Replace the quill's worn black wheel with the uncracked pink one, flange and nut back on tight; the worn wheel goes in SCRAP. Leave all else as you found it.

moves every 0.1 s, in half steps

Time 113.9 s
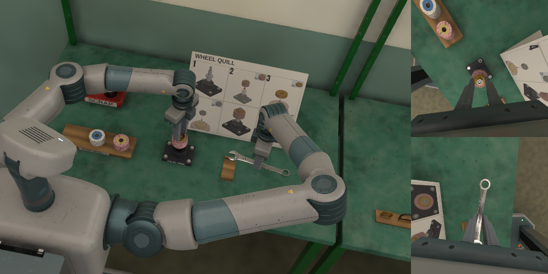C555 R573832455500600500466500406017e591739375 L507833482500600500547500588030e422766477

L497498499500350500500
L497498499500350500500e505510496
L498498496499352498500
L498498496502352499500
L497498497502352499500
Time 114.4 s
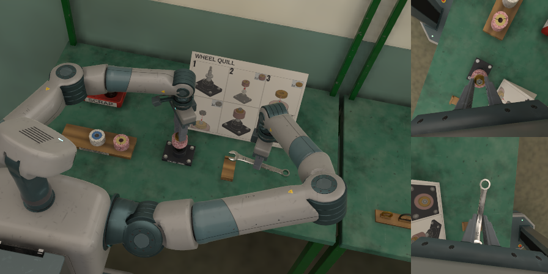C555 R573832455500600500466500406017e591739375 L507833482500600500460500591030e422767477

L497498499502352499500
L497498499500352500500
L497498499500352500500e505510496
L497498497500352500500
L498498496502352499500
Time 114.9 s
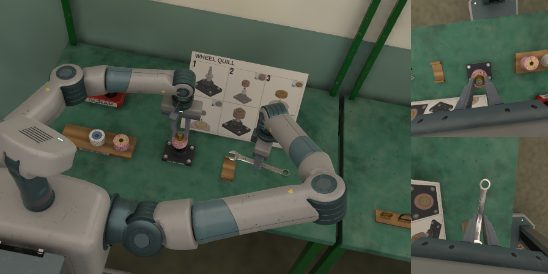C555 R573832455500600500466500406017e591739375 L507833482500600500400500505030e422769477

L497496497502352499500
L497496499502358499500
L497496499500396500500
L497498499500440500500
hold
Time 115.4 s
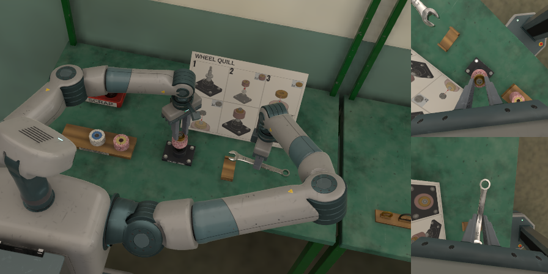C555 R573832455500600500466500406017e591739375 L507832482500600500423500436030e422769477

L497498497500492500480
hold
hold
hold
L497498497500508500500
L497498497500544500500
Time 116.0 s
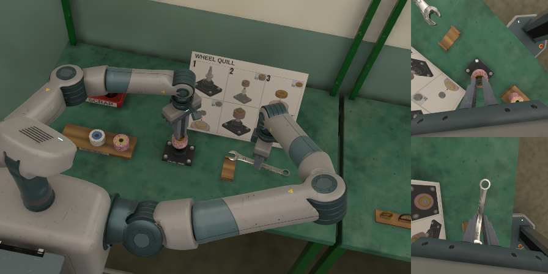C555 R573832455500600500466500406017e591739375 L507833482500600500423500436017e422769477

L497498497500588500500
L497498497500624500500
L497498497500640500500e507504497
L497498497500646500500
L497498497500648500500
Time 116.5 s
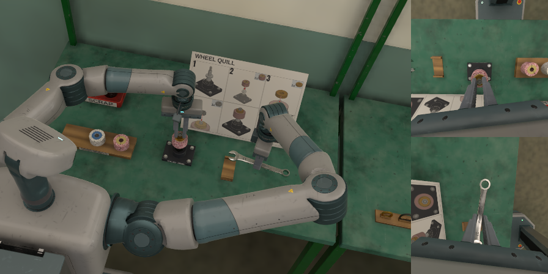C555 R573832455500600500466500406017e591739375 L507833482500600500401500513017e422769477

L497498497500650500500
L497498497500650500500
L497498497500650500500
L497498497501650502500
L497498497501650502500
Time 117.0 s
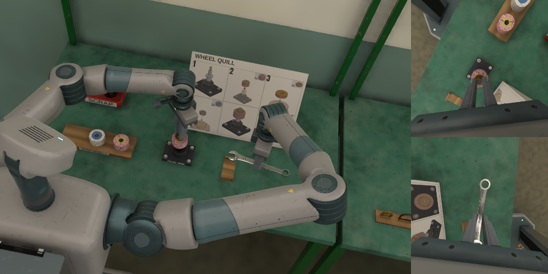C555 R573832455500600500466500406017e591739375 L507833482500600500458500591017e421768477

L495498498501648502500
L495498498498648501500
L495498498498648501500
L495498498500648500500
L495498498501648502500
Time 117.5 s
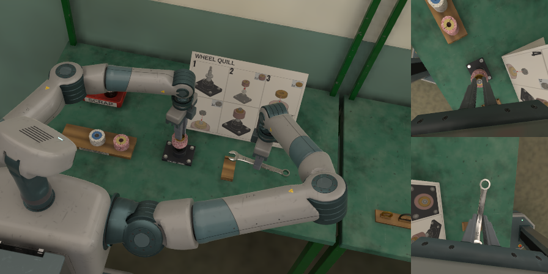C555 R573832455500600500466500406017e591738375 L507833482500600500555500584016e421767477

L495498498501648502500
L496498500501648502500
L496498500500648500500
L496498500500648500500
L496498500501648502500
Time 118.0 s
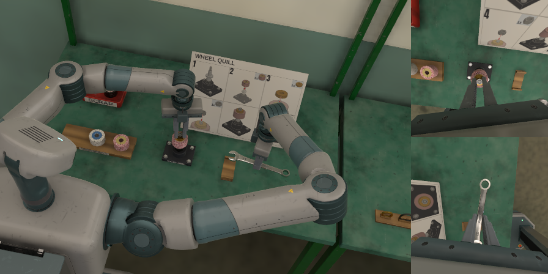C555 R573832455500600500466500406017e591738375 L507833482500600500600500499016e421766477

L497498499501650502500
L497498499501650502500
L497498499500648500500
L497498499500648500500
L497498499500640500500
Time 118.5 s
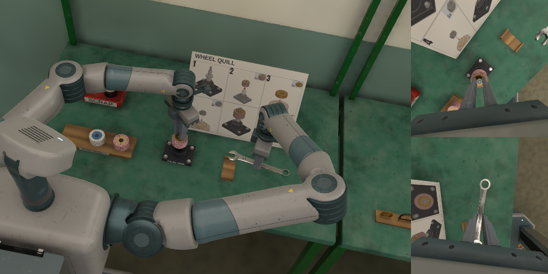C555 R573832455500600500466500406017e591738375 L507833482500600500552500415016e421765477

L497498499500604500500
L497498499500560500500
hold
hold
hold
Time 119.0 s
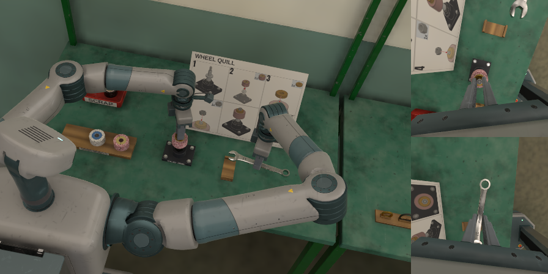C555 R573832455500600500466500406017e591738375 L507833482500600500519500402017e422765477

hold
L497498499502500499514
hold
hold
hold
L497498497500494500500
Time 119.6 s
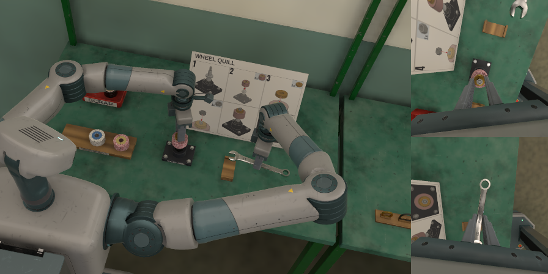C555 R573832455500600500466500406017e591739375 L507833482500600500519500402031e421765477

L497498497500458500500e509512496
L497498497500418500500
L498498496500384500500
L499498498500368500500
L499498498500362500500
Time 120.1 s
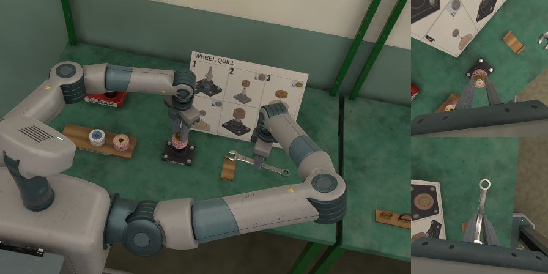C555 R573832455500600500466500406017e591738375 L507833482500600500572500431031e422766477

L497498499500360500500
L497498497502360499500
L497498497502360499500
L497498497502360499500
L497496497499360498500
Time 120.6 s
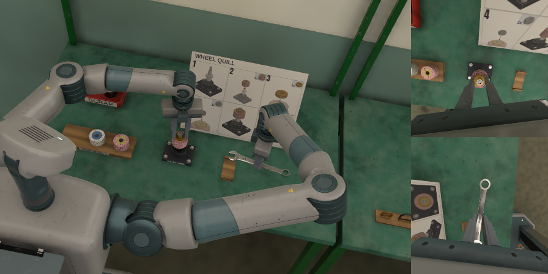C555 R573832455500600500466500406017e591738375 L507833482499600501598501518031e422766477

L497496497499360498500
L497498499499360498500
L497498499500360500500
L497498499500358500500
L498498496502360499500e509512496
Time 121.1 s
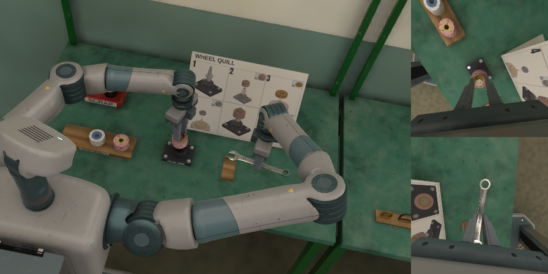C555 R573832455500600500466500406017e591738375 L507833482500600500551500586031e422766477

L498498496502360499500
L497498497502360499500
L497498499500360500500
L497496499500360500500
L497498499500360500500
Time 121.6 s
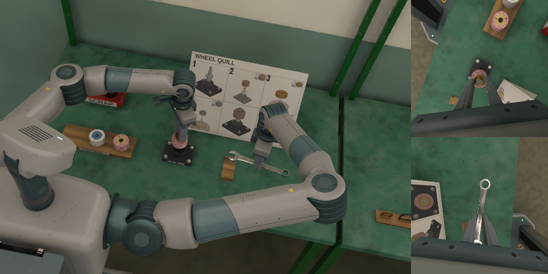C555 R573832455500600500466500406017e591738375 L507833482500600500451500587031e422768477

L497498497502360499500
L497498497502366499500
L497498497502402499500
L497498499500442500500
hold
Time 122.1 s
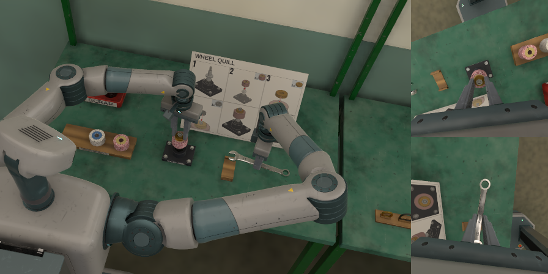C555 R573832455500600500466500406017e591738375 L507833482500600500406500534031e422769477

L497498499500492500480
hold
hold
hold
L497496497500508500500
L497496497500544500500
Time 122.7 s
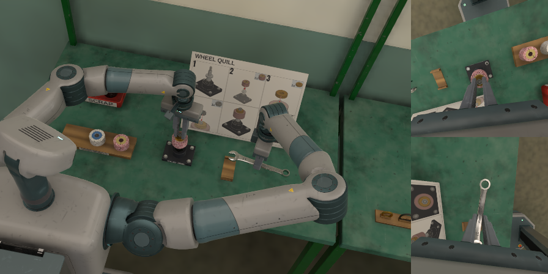C555 R573832455500600500466500406017e591738375 L507833482500600500406500533017e422769477

L497496497500584500490
L497496497500618500500
L497498497500634500500
L497498497500640500500
L497498497500642500500
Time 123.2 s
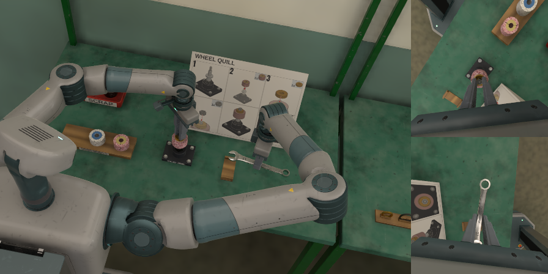C555 R573832455500600500466500406017e591738375 L507833482500600500450500587016e422768477

L497498497500642500500
L497498497498642501500
L497498497498642501500
L497498497498642501500
L497498497500642500500
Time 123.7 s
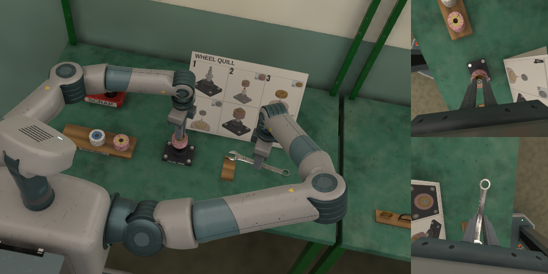C555 R573832455500600500466500406017e591738375 L507833482500600500534500594016e421766477

L497498497500640500500e507508497
L497498499500640500500
L497498499500642500500
L497498499500642500500
L497498499501642502500
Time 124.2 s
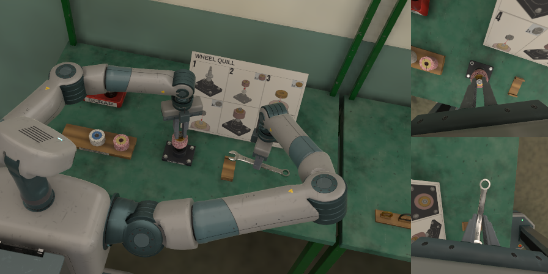C555 R573832455500600500466500406017e591739375 L507833482500600500599500517016e421767477

L497498499501642502500
L497498499500642500500
L497498499500642500500
L497498499500642500500
L497498499500642500500
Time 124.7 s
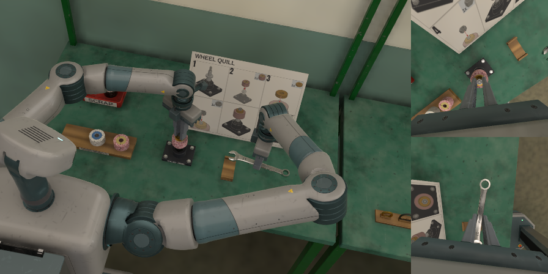C555 R573832455500600500466500406017e591739375 L507833482500600500570500429016e422766477

L497498499500634500500
L497498499500600500500
hold
L497496497502526499500
hold
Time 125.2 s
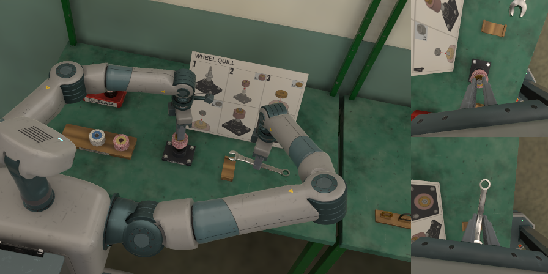C555 R573832455500600500466500406017e591739375 L507833482500600499517500401016e422766477

hold
hold
L497496499500502500516
hold
L497498499
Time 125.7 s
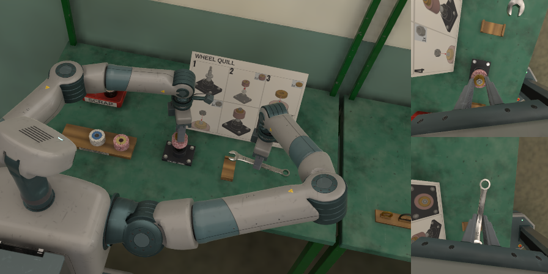C555 R573832455500600500466500406017e591739375 L507833482500600500515500401032e421766477

hold
R496498500 L497496497
R485498507500498500500 L497480497
R471496518500494500500 L495460498502500499506
R448498535500490500500 L480436496
R426498549500486500500 L460420494500500500517
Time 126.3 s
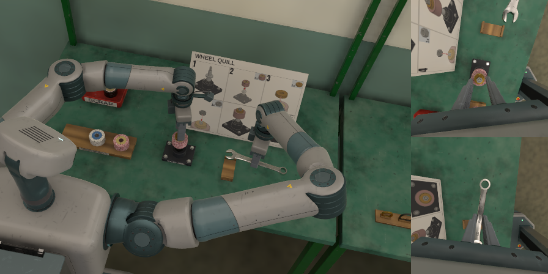C555 R570832457500600500469500405017e590736379 L507829482500600500515500401038e421763477

R405500563500482500500 L422428487
R391500574503478501500 L389446482500500500518
R383502577503478501500 L363466479
R382502580503478501500 L351476476498500501517
R389502575501478502500e442482614 L346480476
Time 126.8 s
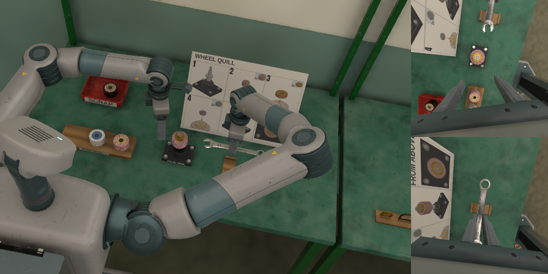C555 R550833472500600500482500402017e580727401 L487818480501600501515501401091e401757485

R400500565501480502500e445490602 L346482476499500503517
R420500552501484502500e457498579 L346484476e362506521
R442498537503488501500 L348484475499500503515e364504516
R463498521 L354486474
L365486478496500502506
